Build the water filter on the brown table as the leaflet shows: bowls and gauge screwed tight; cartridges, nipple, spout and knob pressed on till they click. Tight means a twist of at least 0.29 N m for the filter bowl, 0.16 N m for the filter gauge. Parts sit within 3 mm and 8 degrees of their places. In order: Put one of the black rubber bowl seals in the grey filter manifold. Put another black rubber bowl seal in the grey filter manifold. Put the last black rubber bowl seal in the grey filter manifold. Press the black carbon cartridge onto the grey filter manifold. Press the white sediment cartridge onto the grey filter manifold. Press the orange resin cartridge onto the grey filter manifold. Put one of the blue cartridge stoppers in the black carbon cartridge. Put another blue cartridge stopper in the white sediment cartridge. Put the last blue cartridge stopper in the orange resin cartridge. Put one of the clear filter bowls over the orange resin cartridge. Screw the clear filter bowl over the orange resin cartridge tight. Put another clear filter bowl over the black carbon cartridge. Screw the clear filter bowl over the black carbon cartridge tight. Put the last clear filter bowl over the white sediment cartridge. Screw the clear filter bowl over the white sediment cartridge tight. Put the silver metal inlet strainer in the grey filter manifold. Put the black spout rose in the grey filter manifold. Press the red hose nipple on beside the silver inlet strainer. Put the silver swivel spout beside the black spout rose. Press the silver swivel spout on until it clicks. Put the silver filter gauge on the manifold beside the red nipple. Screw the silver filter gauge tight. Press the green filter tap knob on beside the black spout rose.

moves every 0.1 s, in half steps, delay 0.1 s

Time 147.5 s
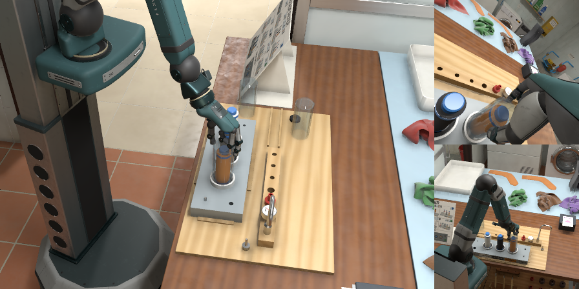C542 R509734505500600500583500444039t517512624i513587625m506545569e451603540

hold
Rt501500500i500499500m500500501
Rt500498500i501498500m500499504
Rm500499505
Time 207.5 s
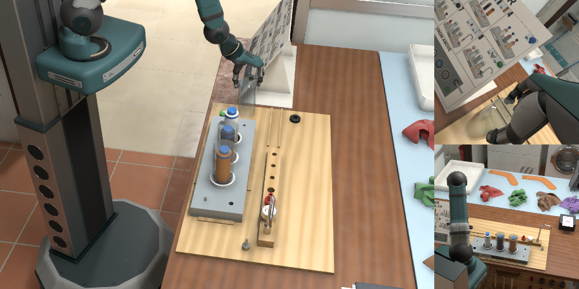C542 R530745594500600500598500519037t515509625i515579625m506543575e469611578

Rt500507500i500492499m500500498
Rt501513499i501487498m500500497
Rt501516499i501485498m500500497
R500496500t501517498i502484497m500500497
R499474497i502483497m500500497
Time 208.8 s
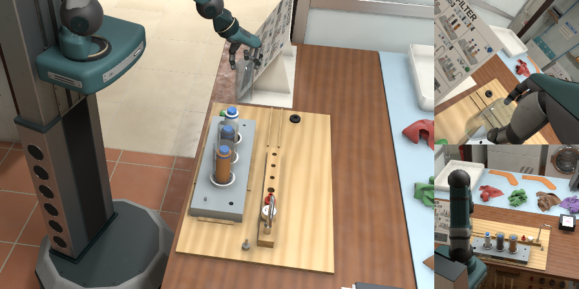C542 R525718578500600500600500506035t515510624i516577625m506544565e444594569

R473430403500524500500m500501498
R473436400500524500500
R473448400499524502500
R479482418499520502500
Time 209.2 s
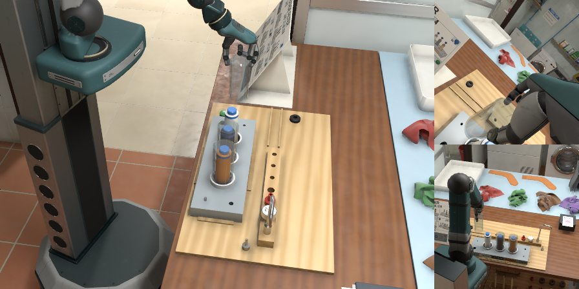C542 R520703560500600501599500489035t515510624i516577625m506544563e427590565

R484512440500514500500
R492518465500508500500
R496508484
hold
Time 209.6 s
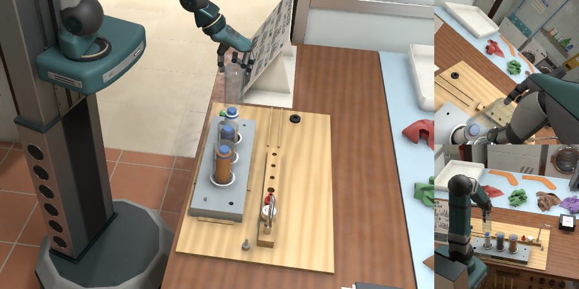C542 R516703548500600501597500478035t515510624i516577625m506545563e425589564

hold
R501500498500500500500
R501500498
R501500498
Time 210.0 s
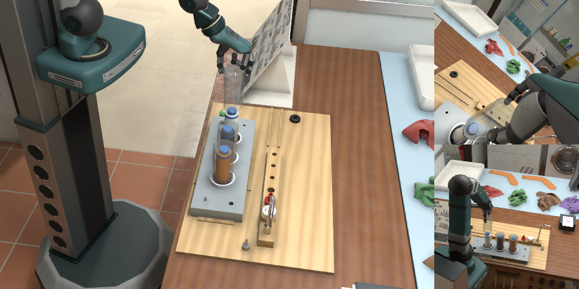C542 R516703547500600500597500477035t515510624i516577625m506545563e425589564

hold
hold
R497510501
R494524503500498500500
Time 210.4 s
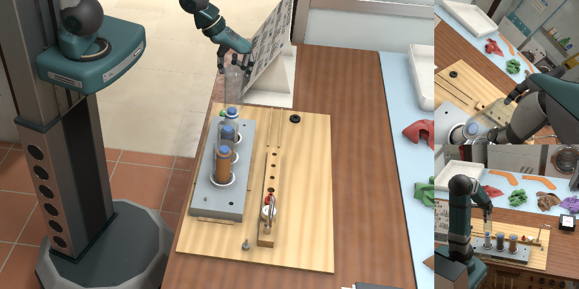C542 R516703547500600500597500477035t515510624i516577625m506545563e425589564

R494540503
R497552501
R500560500500500500500
R500562500
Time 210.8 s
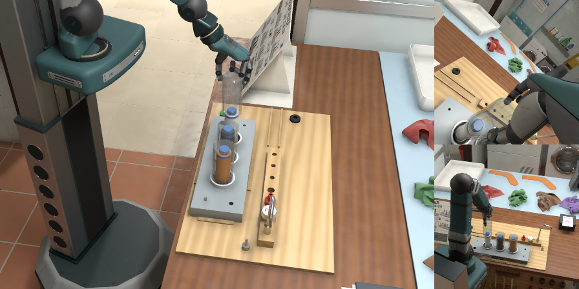C542 R515711547500600500598500478035t515510624i516577625m506545563e431591563

R500562500
R500562500
R500558500
R498550499
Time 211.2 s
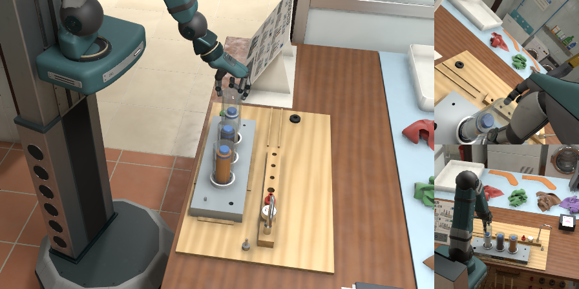C542 R515726547500600500598500478035t515510624i516577625m506545563e447596559

R498536499
R498524499
R500512500
R500504500
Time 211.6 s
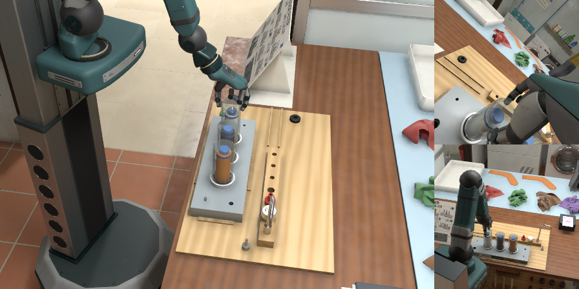C542 R515732547500600500598500478035t515510624i516577625m506545563e452599558

hold
hold
Rt500516498i501485498m500500501
Rt500501500i500499500m500500502
Rt499495500i500505500m500500503
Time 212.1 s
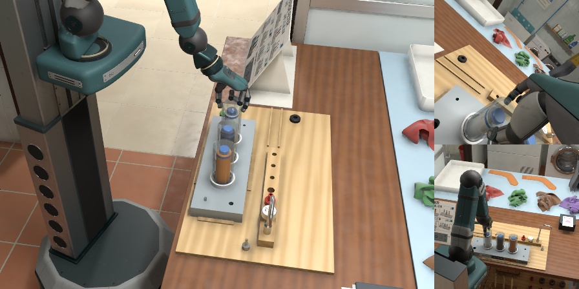C542 R515733547500600500598500478035t517512624i516578625m506545563e453599558

Rt494495500i505503500
Rt486498500i514500500m500500502
R500500500t480505500i520495500m500500502
Rt481508500i519492500
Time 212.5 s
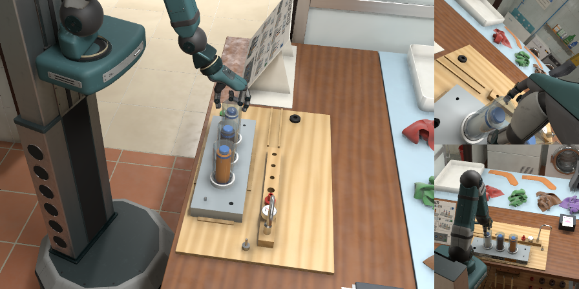C542 R515733547500600500598500478041t511508624i521582626m506544566e453599558

Rt490511500i510490500m500500502
Rt502515501i499486499
Rt509519501i491483497
Rt515514501i490484497
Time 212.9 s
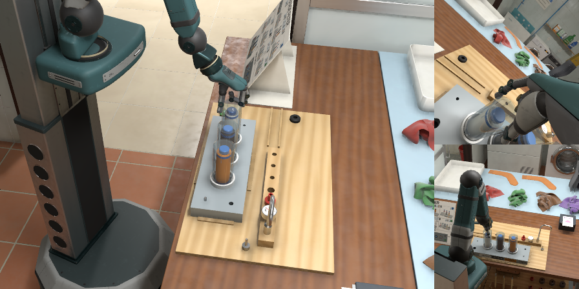C542 R515733547500600500598500478026t494517624i539572626m506544568e453599558

Ri490485497
Rt515512500i489485496m500500501
Rt515513499i489486496
Rt516514498i488486496
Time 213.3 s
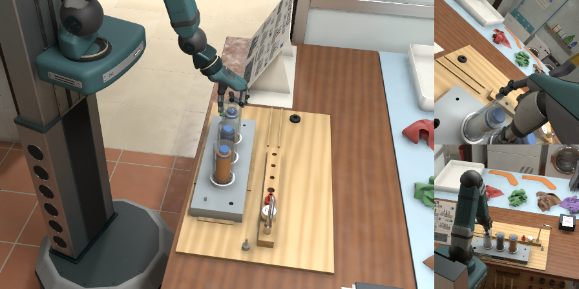C542 R515733547500600500598500478027t499517625i535573626m506544568e453599558

Rt517515498i488486496
Rt517516497i488484496
Rt515517497i489483497
Rt513518497i492482497
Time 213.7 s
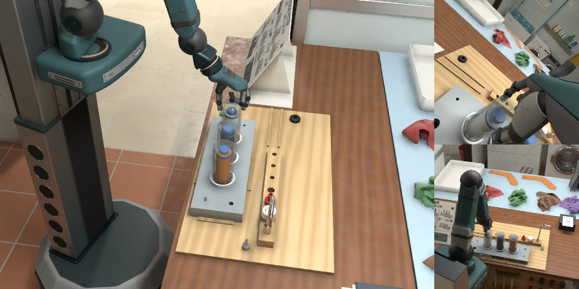C542 R515733547500600500598500478033t510513625i524578626m506544569e453599558

Rt506500500i494499500
Rt502497500i497501500
Rt500495500i499503500
Rt497496500i502503500
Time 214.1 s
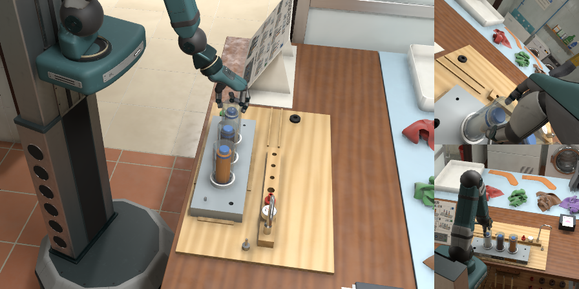C542 R515733547500600500598500478036t519511625i513581626m506544569e453599558

Rt489498500i511501500
Rt480503500i520497500
Rt477508499i523492500
Rt484510499i516491500
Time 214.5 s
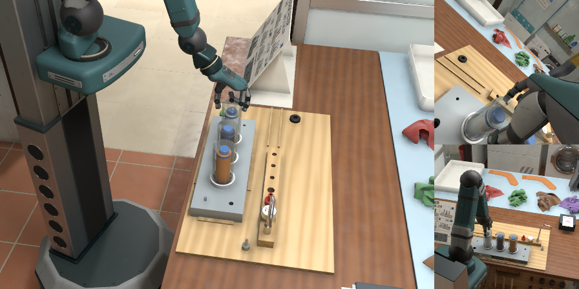C542 R515733547500600500598500478040t509508625i524582626m506544569e453599558

Rt496513500i504488499
Rt507517501i494484498
Rt511518500i490482496
Rt513513501i490485497
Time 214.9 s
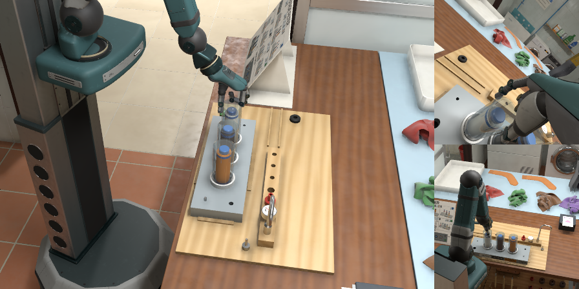C542 R515733547500600500598500478025t495519625i538572625m506544569e453599558

Rt514512500i490485497
Rt515511500i489486497
Rt516512499i488486496
Rt516513498i487486496
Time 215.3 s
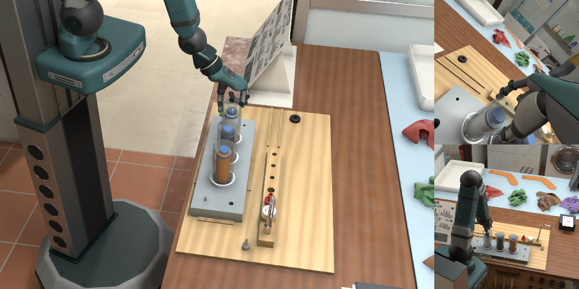C542 R515733547500600500598500478027t499517625i535573626m506544569e453599558

Rt517515497i488485496
Rt516516497i489484496
Rt514518497i492482497
Rt511519497i495481497
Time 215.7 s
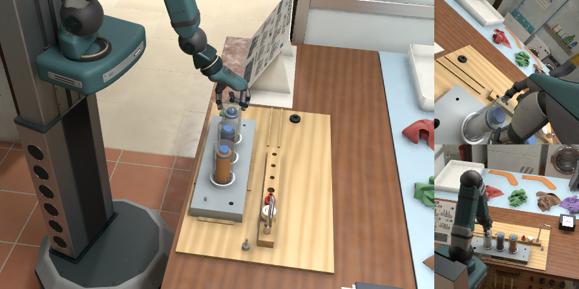C542 R515733547500600500598500478034t512513625i521578626m506544569e453599558

Rt504498500i496501500
Rt501495500i498503500
Rt499495500i500504500
Rt492496500i507502500
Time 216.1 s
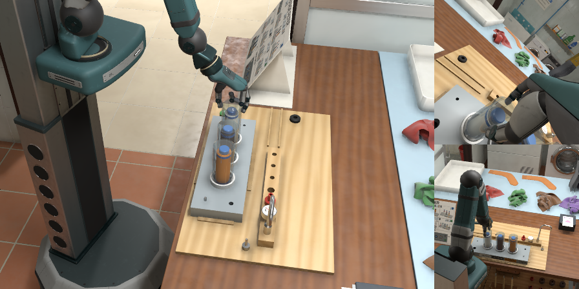C542 R515733547500600500598500478037t519511625i513581626m506544569e453599558

Rt483501500i517499500
Rt477506500i523494500
Rt479509499i519492500
Rt491511500i509489500
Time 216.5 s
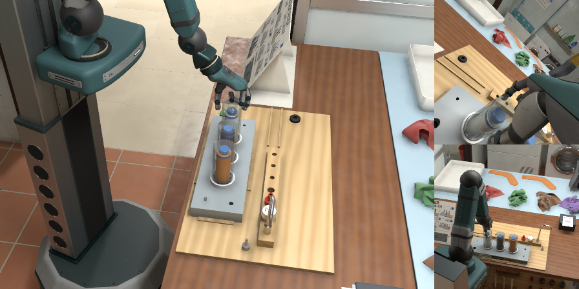C542 R515733547500600500598500478039t504509625i529581626m506544569e453599558

Rt503516500i497485498
Rt511519501i491482497
Rt514514501i490485497
R500500500t514512501
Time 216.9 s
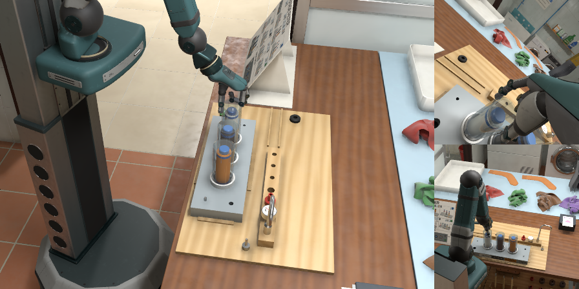C542 R515733547500600500598500478023t495520625i538572626m506544569e453599558

Rt515511500i489486497
Rt516512499i489486496
Rt516513498i488486496
Rt517514498i488485496
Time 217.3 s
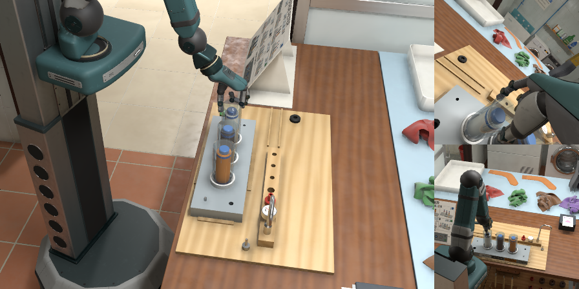C542 R515733547500600500598500478028t500517625i533574626m506544569e453599558

Rt517516497i489484496
Rt515517497i490483496
Rt512518497i493482497
Rt505499500i494500500
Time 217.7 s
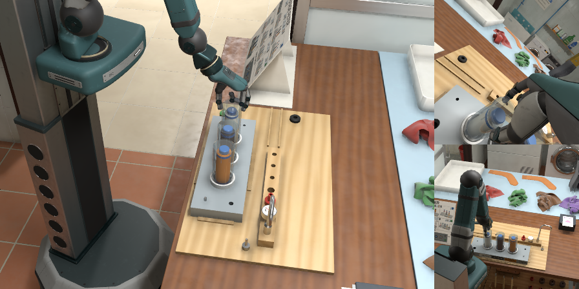C542 R515733547500600500598500478034t514513625i519578626m506544569e453599558

Rt503496499i498503500
Rt501495500i499504500
Rt496496500i504502500
Rt486499500i513500500
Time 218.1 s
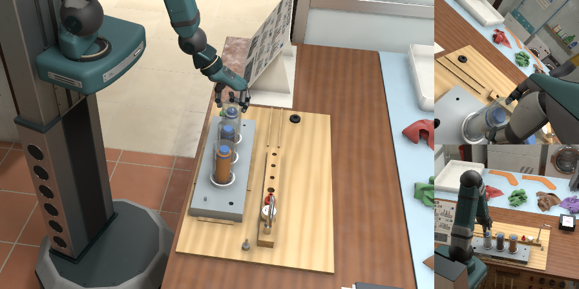C542 R515733547500600500598500478039t519510624i513582625m506544569e453599558

Rt478504500i521495500
Rt477508499i522492500
Rt486510500i513491500
Rt499514501i502488499
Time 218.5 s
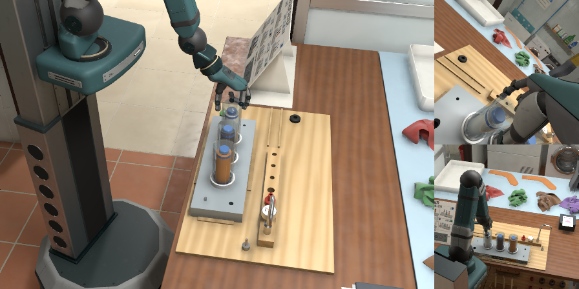C542 R515733547500600500598500478036t498510625i533579626m506544569e453599558

Rt509518501i493483498
Rt511519500i490482496
Rt514513501i490485497
Rt515512500i489485496
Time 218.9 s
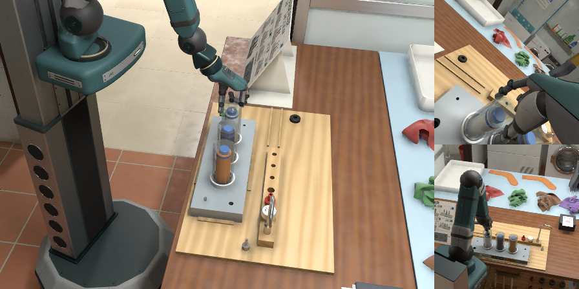C542 R515733547500600500598500478023t495520625i538572626m506544569e453599558

Rt516511500i489486497
Rt516512499i488486496
R498500499t517513498i488486496
Rt517515497i488485496
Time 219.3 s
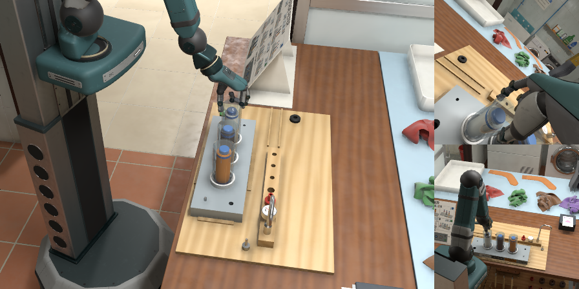C542 R515733547500600500598500478028t501516625i531575626m506544569e453599558

Rt516517497i490484496
Rt514518497i492482497
Rt511519497
Rt504498499i497501500
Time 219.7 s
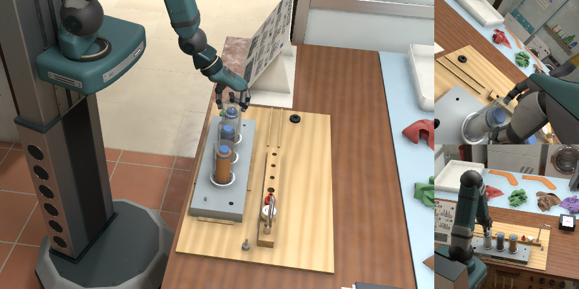C542 R515733547500600500598500478034t516513625i516579625m506544569e453599558

Rt501494500i499504500
Rt498495500i501504500
Rt490497500i509502500
Rt481502500i519497500
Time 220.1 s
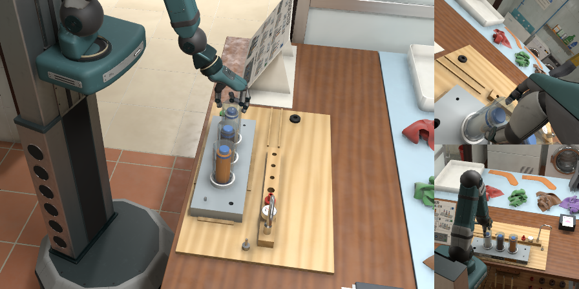C542 R515733547500600500598500478040t519509625i513582625m506544569e453599558

Rt476507500i523493500
Rt482509499i517491500
Rt493512500i506489499
Rt505516501i496485498
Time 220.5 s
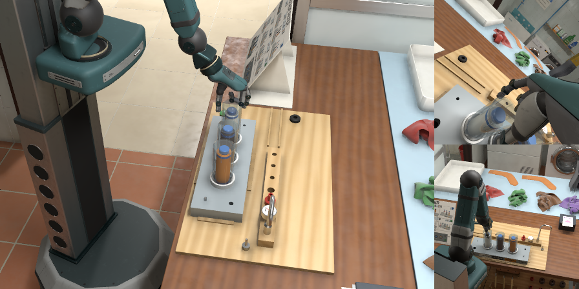C542 R515733547500600500598500478033t495513624i537577626m506544569e453599558

Rt511519501i491482497
Rt514513501i491485497
Rt514512500i490485497
Rt515512500i489486497
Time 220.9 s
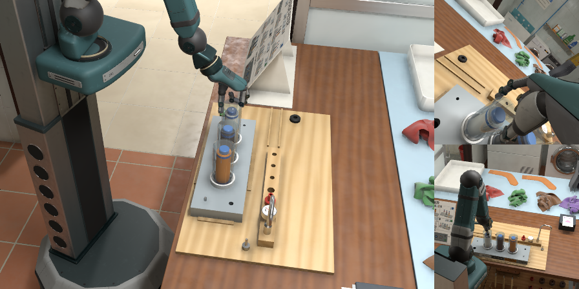C542 R515733547500600500598500478024t496519625i538572625m506544569e453599558

Rt515512499i488486497
Rt516513498i487486496
Rt517514497i488485496
Rt517516497i489484496
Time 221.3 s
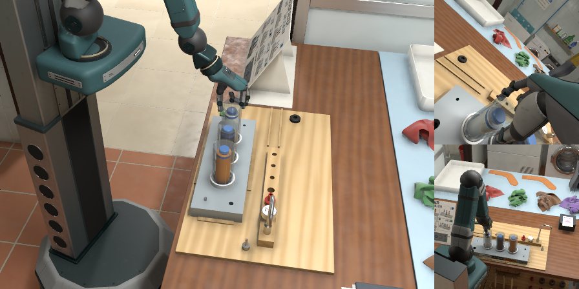C542 R515733547500600500598500478030t503515625i529576626m506544569e453599558

Rt515518497i491483497
Rt512519497i494482497
Rt505499500i495500500
Rt502496500i498503500
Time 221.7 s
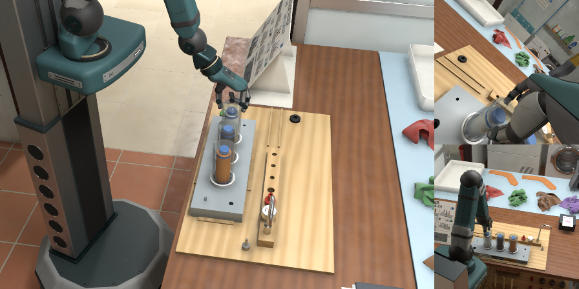C542 R515733547500600500598500478034t518513625i515579626m506544569e453599558

Rt500495500i499503500
Rt494496500i505502500
Rt485499500i515499500
Rt477505500i522495500
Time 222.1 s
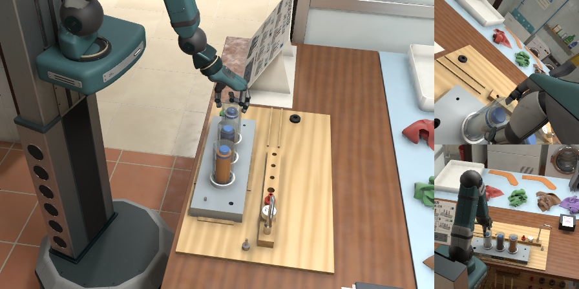C542 R515733547500600500598500478040t518508625i514583626m506544569e453599558

Rt478509499i521492500
Rt488511499i511490499
Rt501515501i499486499
Rt510518500i492483497
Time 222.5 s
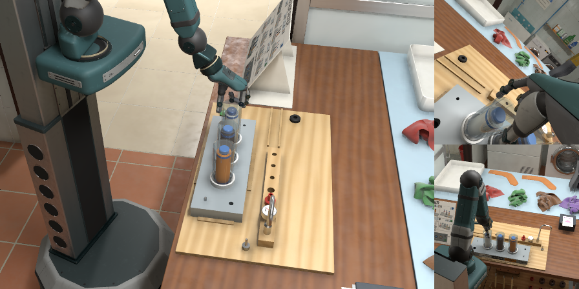C542 R515733547500600500598500478030t493515624i538575626m506544569e453599558

Rt514514501i490484497
Rt514512501
R500500500t515511500i490486497
Rt515512499i489486496
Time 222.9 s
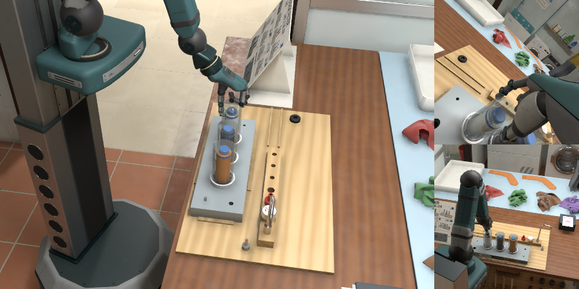C542 R515733547500600500598500478025t497519625i536572626m506544569e453599558

Rt516513498i488486496
Rt517514498i488486496
Rt517515497i488485496
Rt516517497i490483497
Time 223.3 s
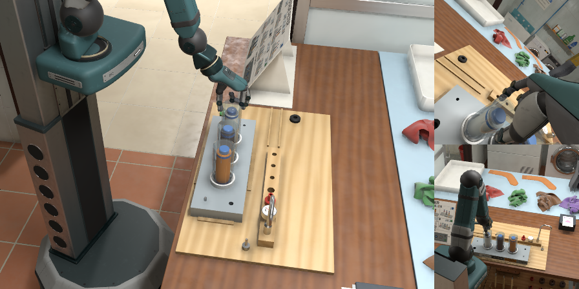C542 R515733547500600500598500478032t507514625i525577626m506544569e453599558

Rt513518497i492482497
Rt506500500i494499500
Rt503497500i497501500
Rt501495500i499503500
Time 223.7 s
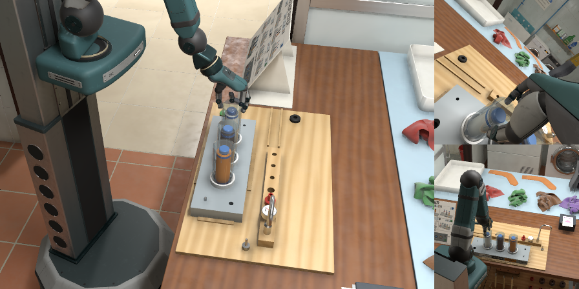C542 R515733547500600500598500478035t518512625i513580625m506544569e453599558

Rt498496500i503503500
Rt489498500i511501500
Rt480503500i520496500
Rt476508499i522492500
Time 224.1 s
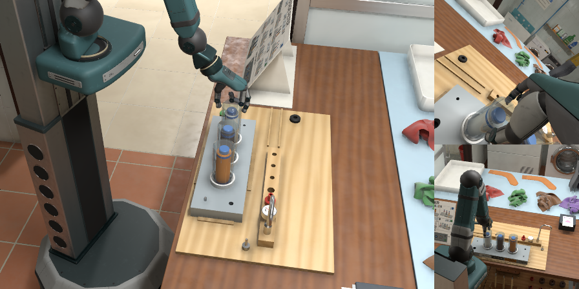C542 R515733547500600500598500478041t516508625i517583626m506544569e453599558

Rt483510499i515491500
Rt496513500i504488499
Rt507517501i494484498
Rt511518500i490482496
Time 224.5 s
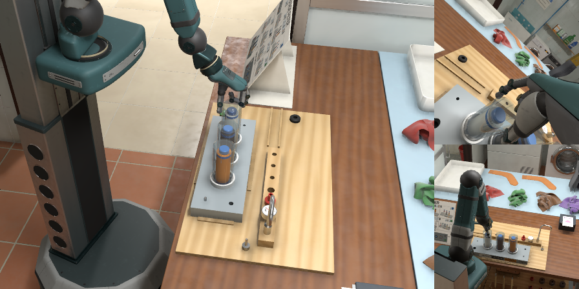C542 R515733547500600500598500478027t493517624i538573626m506544569e453599558

Rt514513501i490485497
Rt515512501
Rt516511500i489486497
Rt516512499i488486496
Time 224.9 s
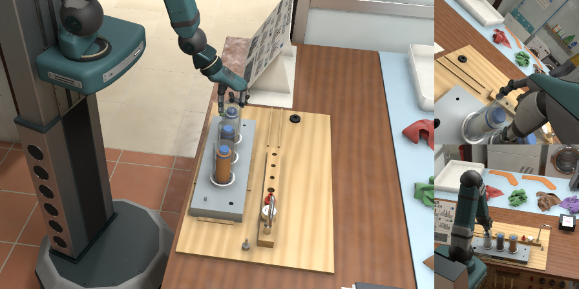C542 R515733547500600500598500478025t497519625i536573626m506544569e453599558

Rt517513498i487486496
Rt517515497i488485496
R498500499t516516497i490483496
Rt514518497i492482497
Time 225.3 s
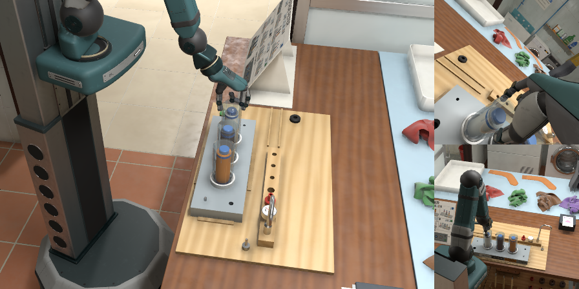C542 R515733547500600500598500478033t507513625i524578626m506544569e453599558

Rt511519497
Rt505499500i497500500
Rt502495500i499503500
Rt500495500i500503500
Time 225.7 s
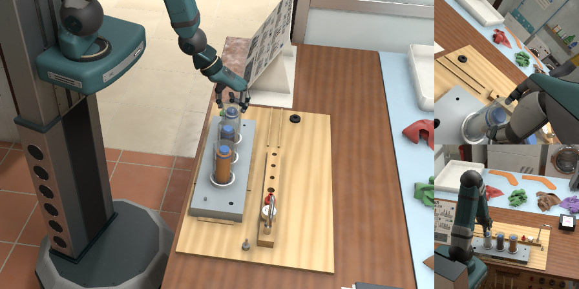C542 R515733547500600500598500478035t519512625i513580625m506544569e453600558

Rt493497500i507502500
Rt483501500i517498500
Rt477506500i523494500
Rt479508499i519492500
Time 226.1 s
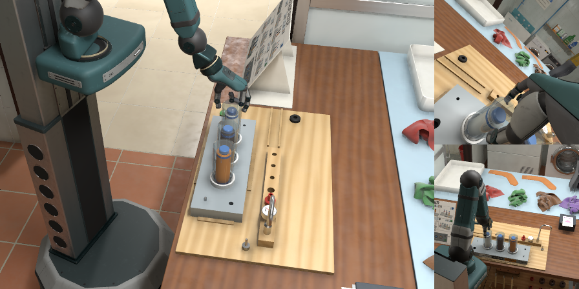C542 R515733547500600500598500478041t512508625i521582626m506544569e453599558

Rt491511500i509490500
Rt503516501i497485499
Rt511519501i491482497
Rt514514501i490484497
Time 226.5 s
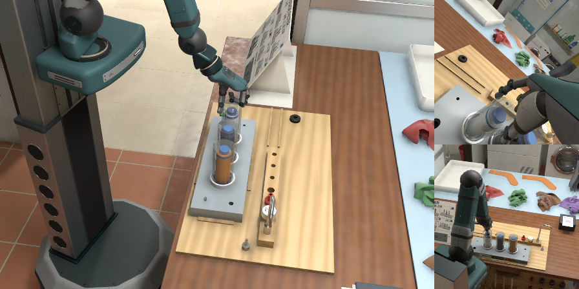C542 R515733547500600500598500478026t494517624i538572626m506544569e453599558

Rt514513501i490485497
Rt515512500i489485497
Rt515512499i489486496
Rt516513498i488486496
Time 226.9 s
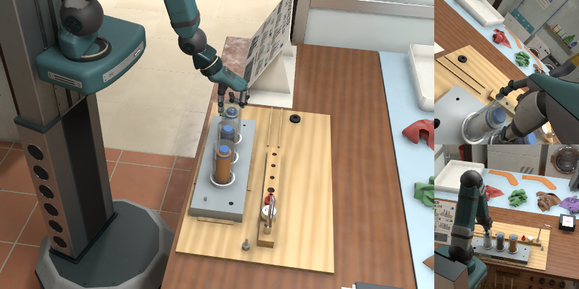C542 R515733547500600500598500478026t498518625i535573626m506544569e453599558

Rt517514498i488485496
Rt517516497i489484496
Rt515517497i490483496
Rt513519497
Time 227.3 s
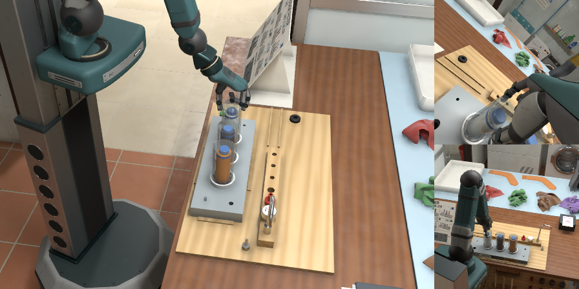C542 R515733547500600500598500478033t510513625i523578626m506544569e453600558

Rt506500500i495500500
Rt503497499i498502500
R498498499t501495499i498504500
R498500499t496496500i503502500
